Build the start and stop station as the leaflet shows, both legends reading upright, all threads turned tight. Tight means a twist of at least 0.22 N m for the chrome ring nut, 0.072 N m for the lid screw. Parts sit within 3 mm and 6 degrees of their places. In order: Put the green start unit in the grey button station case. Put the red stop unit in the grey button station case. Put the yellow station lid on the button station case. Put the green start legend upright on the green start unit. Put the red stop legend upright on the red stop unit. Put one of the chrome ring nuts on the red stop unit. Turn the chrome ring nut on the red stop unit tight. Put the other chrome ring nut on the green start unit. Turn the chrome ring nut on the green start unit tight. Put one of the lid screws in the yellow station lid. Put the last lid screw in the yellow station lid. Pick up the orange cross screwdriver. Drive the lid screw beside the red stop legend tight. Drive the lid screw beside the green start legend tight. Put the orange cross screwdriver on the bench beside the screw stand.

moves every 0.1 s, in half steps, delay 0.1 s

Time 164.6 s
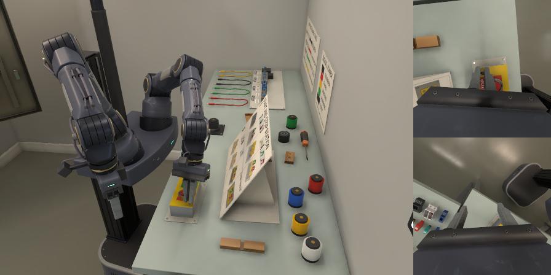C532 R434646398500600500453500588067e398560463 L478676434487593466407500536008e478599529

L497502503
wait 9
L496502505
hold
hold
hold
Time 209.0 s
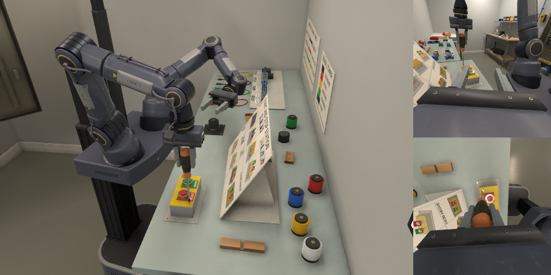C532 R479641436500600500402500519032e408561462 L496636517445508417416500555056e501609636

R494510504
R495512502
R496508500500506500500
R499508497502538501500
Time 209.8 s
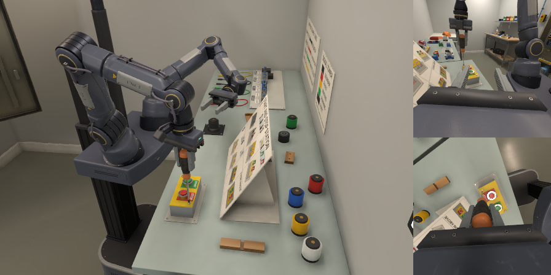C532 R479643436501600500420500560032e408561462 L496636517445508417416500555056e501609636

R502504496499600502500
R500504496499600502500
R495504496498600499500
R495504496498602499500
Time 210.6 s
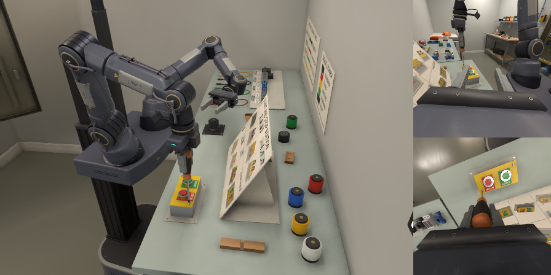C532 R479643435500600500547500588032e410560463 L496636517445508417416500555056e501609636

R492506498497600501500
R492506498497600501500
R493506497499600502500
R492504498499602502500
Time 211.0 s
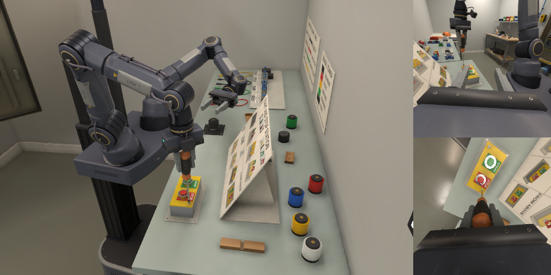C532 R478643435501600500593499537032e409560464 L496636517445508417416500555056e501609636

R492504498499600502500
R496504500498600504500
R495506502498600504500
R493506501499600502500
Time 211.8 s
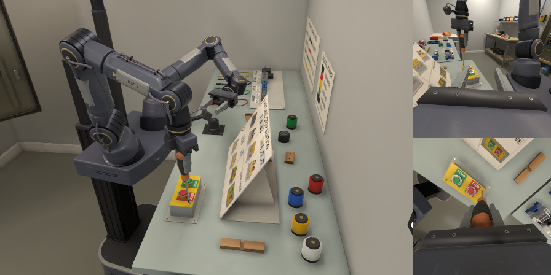C532 R477643435501600501549500413032e410559466 L496636517445508417416500555056e501609636

R494504504499598502500
R495504502499576502500
R497504503499538502500
R496504500499512502500
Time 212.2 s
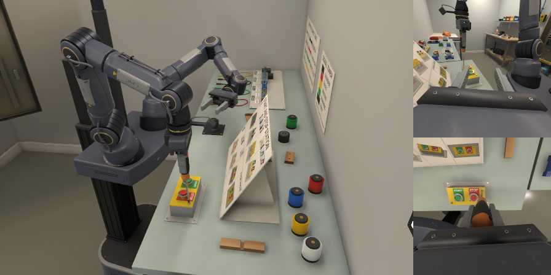C532 R477643436501600501487501401032e410559467 L496636517445508417416500555056e501609636

R496504500
R498498499500500500500
R497496501
R495490502
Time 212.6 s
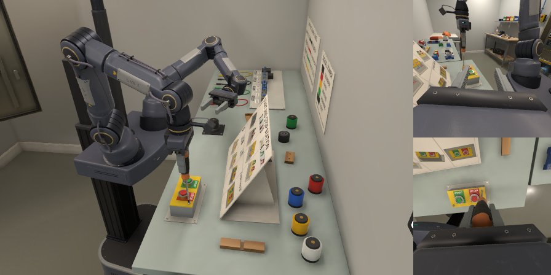C532 R477643436501600500482501402032e410559467 L496636517445508417416500555056e501609636

R496490500499474502500
R495492497500430500500
R500498496502400501500
R499498497500392500500
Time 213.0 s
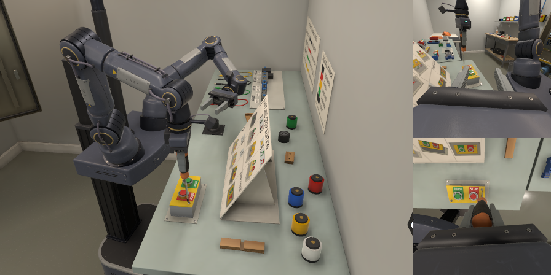C532 R477642436500600500504500400032e409559467 L496636517445508417416500555056e501609636

R501498498500392500500
R499498497501392498500
R501498498500392500500
R501498498500388500500
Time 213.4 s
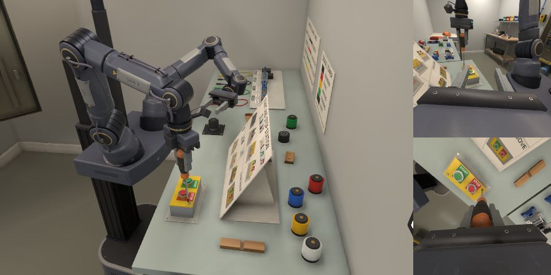C532 R477641435500600500573500431032e409559466 L496636517445508417416500555056e501609636

R502498501500388500500
R501500503500388500500
R501500503500392500500
R501498503500392500500
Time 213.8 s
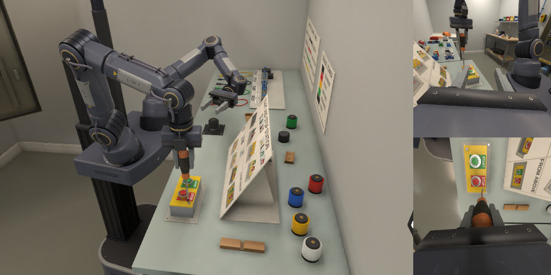C532 R478641435499600500600501504032e409559465 L496636517445508417416500555056e501609636

R501498503500390500500
R499498502500390500500
R500498500502390501500
R502498501502392501500
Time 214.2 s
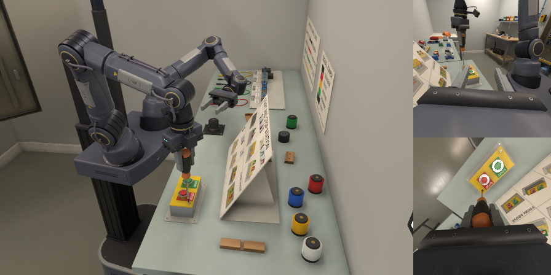C532 R478642435500600499568501573032e409560464 L496636517445508417416500555056e501609636

R500500504500392500500
R497500503501390498500
R495498502501390498500
R498498504500390500500
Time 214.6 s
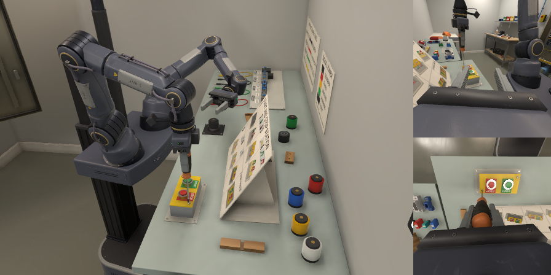C532 R479642435500600500497500600032e409560463 L496636517445508417416500555056e501609636

R498498504500390500500
R497498505500390500500
R493498501501390498500
R493498501501390498500
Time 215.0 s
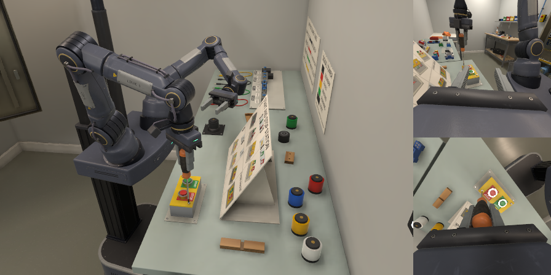C532 R479642436500600500427500568032e408560462 L496636517445508417416500555056e501609636

R497498501500418500500
R497498505498458499500
hold
hold
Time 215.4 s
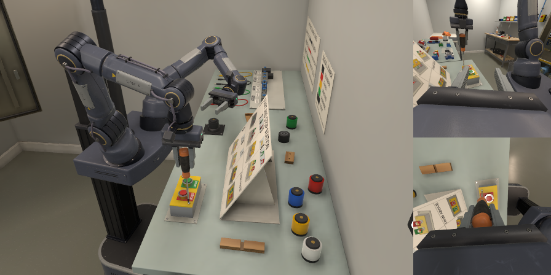C532 R478642436500600500402500518032e407560462 L496636517445508417416500555056e501609636

hold
R498504499
R498510499
R498512499
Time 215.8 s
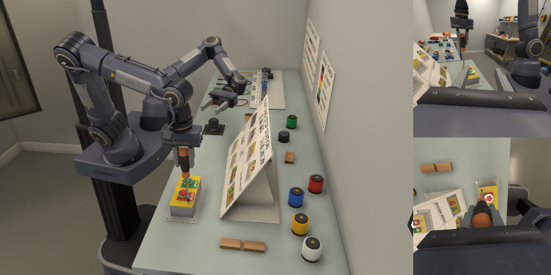C532 R478642437501600500402501518032e407560462 L496636517445508417416500555056e501609636

R498510499
R500508500499524502500
R501506498499562502500
R499506497500590500500
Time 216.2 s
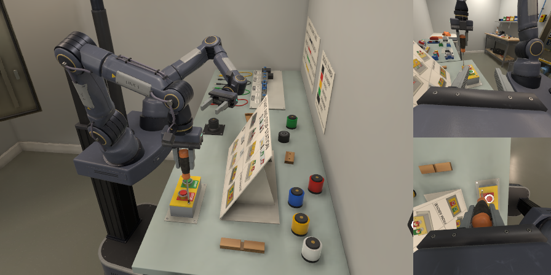C532 R478643437501600500403501523032e407561462 L496636517445508417416500555056e501609636

R499504497500598500500
R499504497500600500500
R501504498499600502500
R501504498499600502500
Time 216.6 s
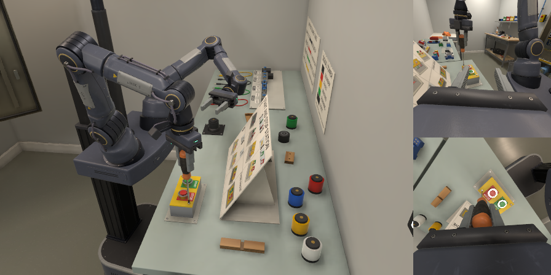C532 R479643436500600500438500579032e408560462 L496636517445508417416500555056e501609636

R496504498498600499500
R496504498498600499500
R497504497500602500500
R499504497499602502500
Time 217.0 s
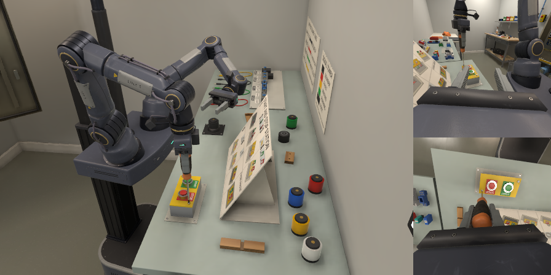C532 R479643436501600500504500600032e409560463 L496636517445508417416500555056e501609636

R499504497499600502500
R495504496500602500500
R495504496500602500500
R498504499497602501500
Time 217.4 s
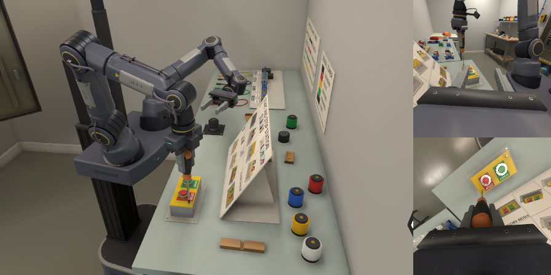C532 R479643435500600500568500573032e410560464 L496636517445508417416500555056e501609636

R496504500497602501500
R494504499498602499500
R495504497500600500500
R495504497500602500500
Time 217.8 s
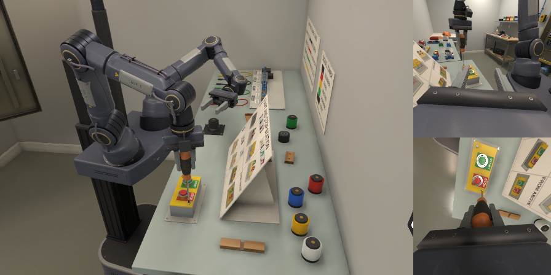C532 R478643435500600500599500511032e410560465 L496636517445508417416500555056e501609636

R498504499499602502500
R497504503497600501500
R497504503497600501500
R495504502498600499500
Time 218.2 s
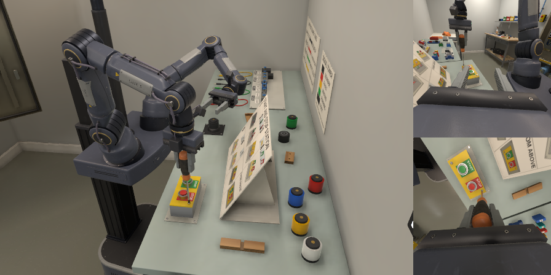C532 R478643435499600501582501443032e411559466 L496636517445508417416500555056e501609636

R496504498500600500500
R496504500500600500500
R495504502498600499500
R495504502498592499500
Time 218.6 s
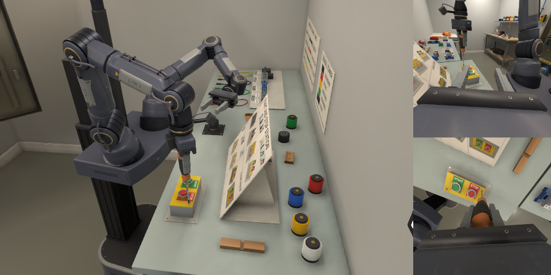C532 R478643435499600501526501403032e411559467 L496636517445508417416500555056e501609636

R497504503498554499500
R497504501
hold
hold
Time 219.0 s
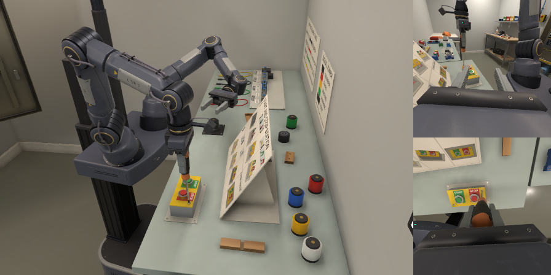C532 R477643436500600500484501401032e410559467 L496636517445508417416500555056e501609636

R498494499
R498488499500494500500
R499488497500456500500
R499494497500416500500
R499498497500396500500
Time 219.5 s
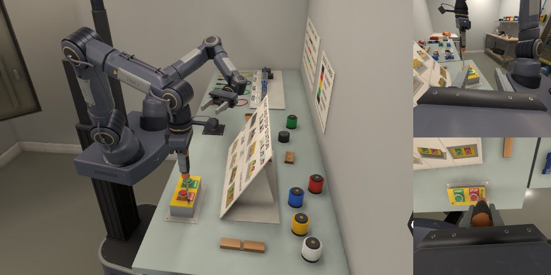C532 R477642435500600501496501400032e410559467 L496636517445508417416500555056e501609636

R501498498500390500500
R500498500500392500500
R502498501500392500500
R502498501500392500500
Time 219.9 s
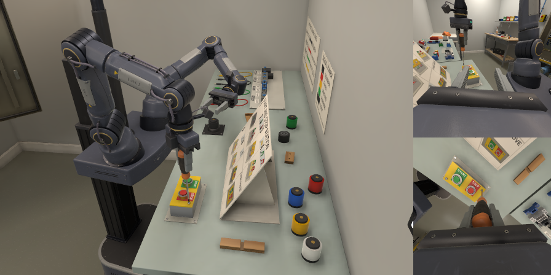C532 R478641435499600500566501425032e410559466 L496636517445508417416500555056e501609636

R502500501500390500500
R499500502500390500500
R499498502500388500500
R497498501501390498500
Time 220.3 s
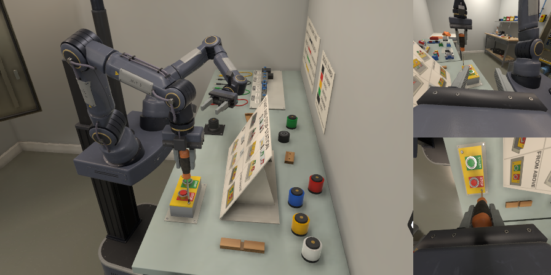C532 R479642435499600500600501493032e410559465 L496636517445508417416500555056e501609636

R500498500503390499500
R498498504500390500500
R501498503500390500500
R498498504500390500500
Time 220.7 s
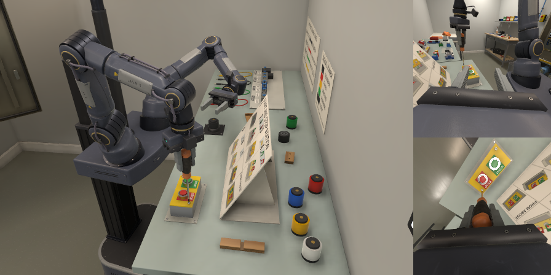C532 R479642435500600500575500566032e410560464 L496636517445508417416500555056e501609636

R498500504500392500500
R498500504500390500500
R498498504500392500500
R497498503500388500500
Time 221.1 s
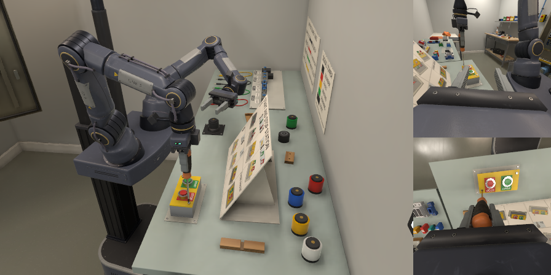C532 R479642436500600500507500600032e409560463 L496636517445508417416500555056e501609636

R497498503500390500500
R495498502501390498500
R493498501501392498500
R495498502500392500500
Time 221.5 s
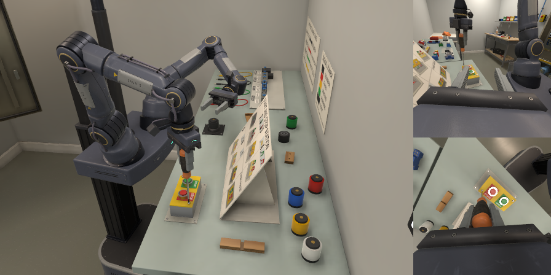C532 R479642436500600500434500575032e408560463 L496636517445508417416500555056e501609636

R497498501500398500500
R498498499500432500500
R498498499500472500500
hold
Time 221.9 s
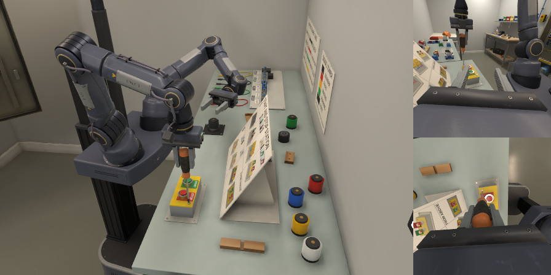C532 R478642436500600500402500518032e407561462 L496636517445508417416500555056e501609636

hold
hold
R499506502
R498512504
R497512503
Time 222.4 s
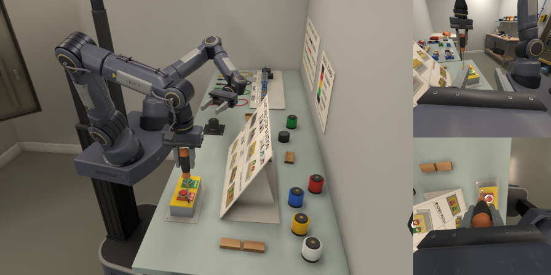C532 R478642436500600500401500516032e408561462 L496636517445508417416500555056e501609636

R494506499501506498500
R498508499500540500500
R498506499500576500500
R500506500499596502500
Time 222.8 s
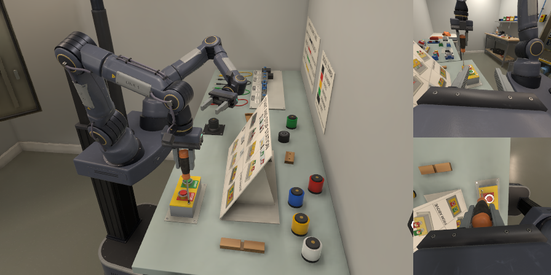C532 R478643436501600500404501526032e408561462 L496636517445508417416500555056e501609636

R496506498500600500500
R496506498500600500500
R496504498500600500500
R498504499499602502500
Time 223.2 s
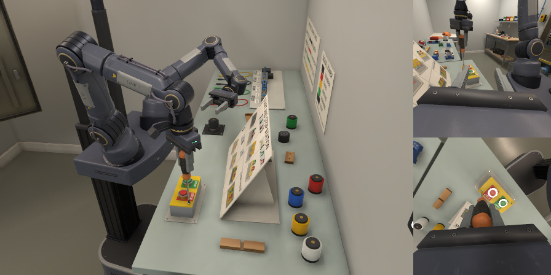C532 R478643436501600500442501582032e408560463 L496636517445508417416500555056e501609636

R498506499499602502500
R496506500499600502500
R496506500499602502500
R497504497501600503500
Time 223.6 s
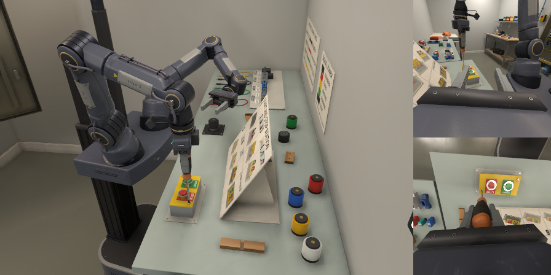C532 R479643436501600499510501600032e409560463 L496636517445508417416500555056e501609636

R495504497502602501500
R493504501500602500500
R495504502499602502500
R496504500501602503500
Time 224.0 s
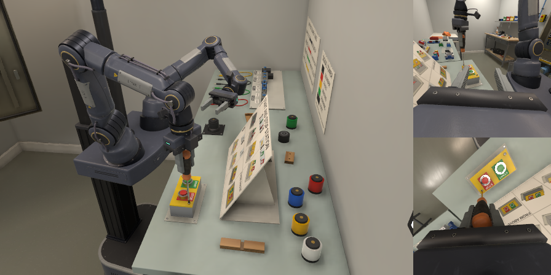C532 R478643436501600499572500569032e409560464 L496636517445508417416500555056e501609636

R496504500501602503500
R494506499502600501500
R493506501502602501500
R493506501502602501500
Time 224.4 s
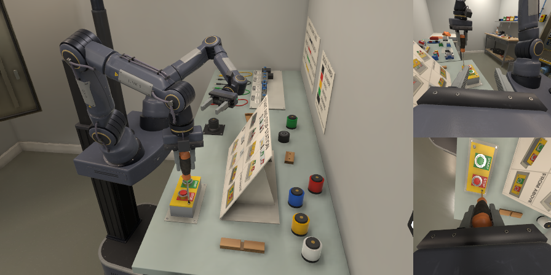C532 R478643435500600500600500505032e410559465 L496636517445508417416500555056e501609636

R497504503501602503500
R497504503501600503500
R497504503501600503500
R494504504500600500500
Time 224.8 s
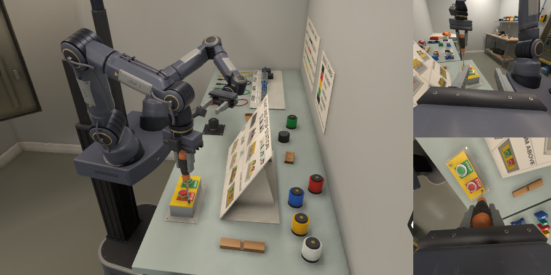C532 R478643435500600500578500438032e410559466 L496636517445508417416500555056e501609636

R496504505500600500500
R496506505500602500500
R497504503502602501500
R497504503502576501500
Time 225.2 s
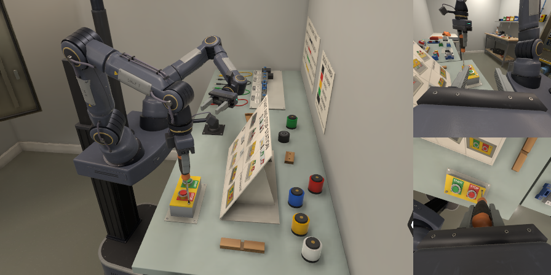C532 R478643436500600500520500402032e410559467 L496636517445508417416500555056e501609636

R497504501502540501500
hold
hold
R497498501500500500500
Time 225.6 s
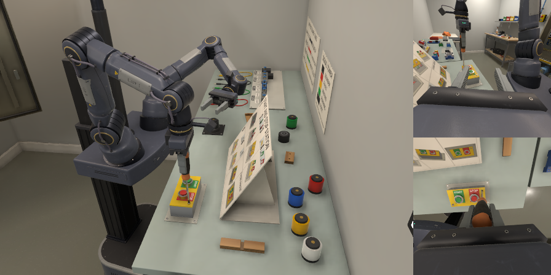C532 R478643436500600500485500401032e411559467 L496636517445508417416500555056e501609636

R497494501
R498490504500494500500
R499490502500458500500
R500494500500416500500
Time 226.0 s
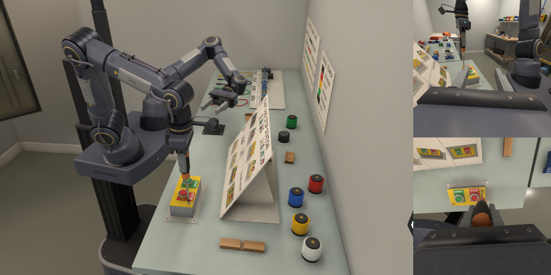C532 R478642436500600500490500401032e410559468 L496636517445508417416500555056e501609636

R498498499500396500500
R500498500500390500500
R500498500500392500500
R498498499501392498500
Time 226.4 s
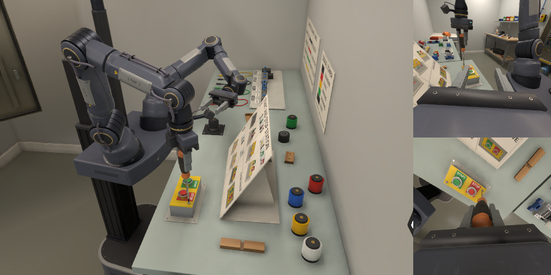C532 R478642436499600500560500420032e410559467 L496636517445508417416500555056e501609636

R499500502500392500500
R499498502500388500500
R499498502500388500500
R503498499502388501500
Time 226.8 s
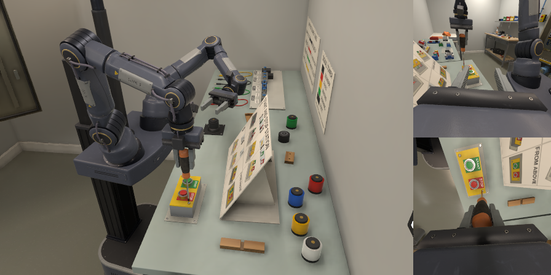C532 R478642436499600500599500485032e410559466 L496636517445508417416500555056e501609636

R499498502500390500500
R501498503500390500500
R498498504500390500500
R499500502500388500500
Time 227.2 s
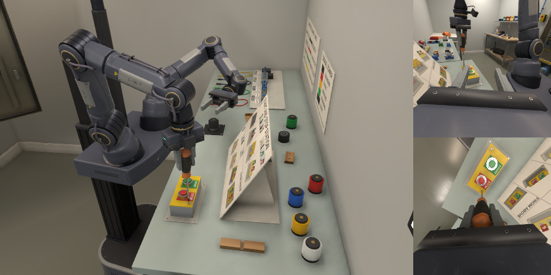C532 R479642436500600499581501559032e409560465 L496636517445508417416500555056e501609636

R498500504500390500500
R497498503500392500500
R497498503500390500500
R500498500502390501500
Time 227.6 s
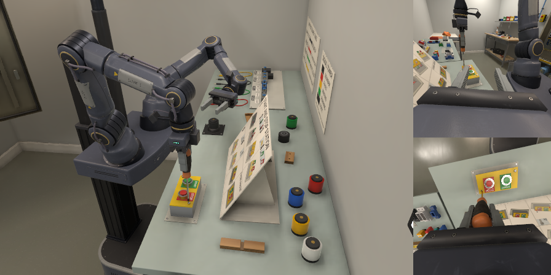C532 R479642437500600499515501599032e409560464 L496636517445508417416500555056e501609636

R500498500502390501500
R495498502501392498500
R493498501501390498500
R495498502500390500500
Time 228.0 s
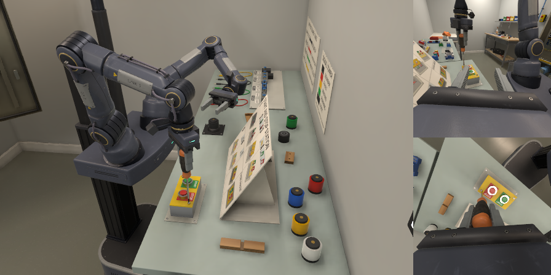C532 R478642437500600500441500581032e408560463 L496636517445508417416500555056e501609636

R497498501500390500500
R497500501500396500500
R497498501500434500500
R497498501500474500500
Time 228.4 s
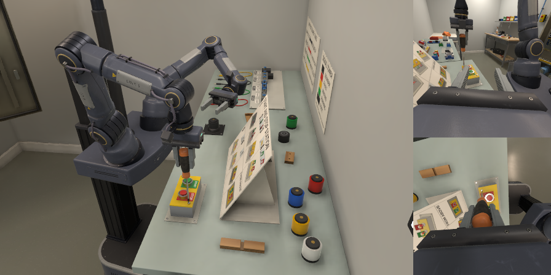C532 R478642437500600500402500520032e407560462 L496636517445508417416500555056e501609636

hold
hold
R498500499
R498506499
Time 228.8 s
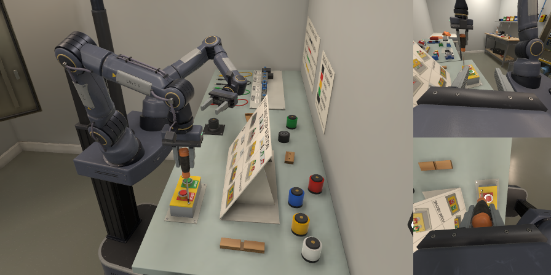C532 R478642437500600500401500514032e407560462 L496636517445508417416500555056e501609636

R499512497
R498510499
R498506499500508500500
R498508499500540500500
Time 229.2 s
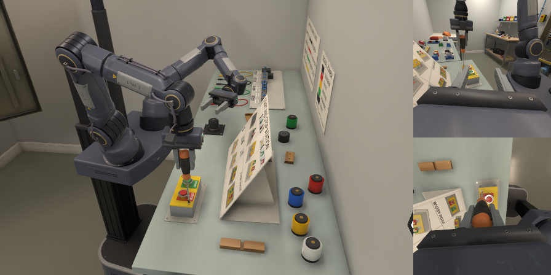C532 R478643436500600500401500515032e408561462 L496636517445508417416500555056e501609636

R498506499500576500500
R497506501498596499500
R496504500498600499500
R496504498500602500500
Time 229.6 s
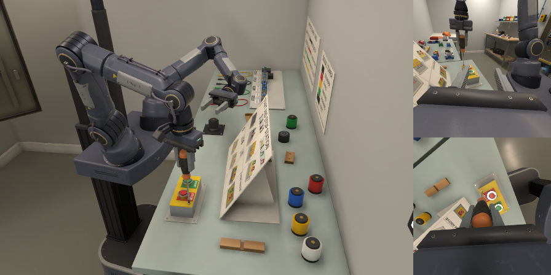C532 R478643436501600500422501563032e408560462 L496636517445508417416500555056e501609636

R496504498500602500500
R498504499499600502500
R496504498499602502500
R497504497501602503500
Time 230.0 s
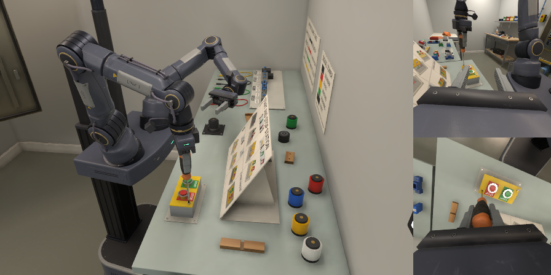C532 R479643436501600499481501598032e408560463 L496636517445508417416500555056e501609636

R496504500499602502500
R496504500499600502500
R496506500499602502500
R493506497502600501500
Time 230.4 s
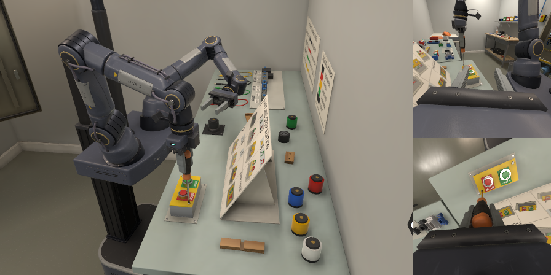C532 R479643436501600499550500587032e409560464 L496636517445508417416500555056e501609636

R496506498501602503500
R496506500501600503500
R494504504499602502500
R490504502500602500500
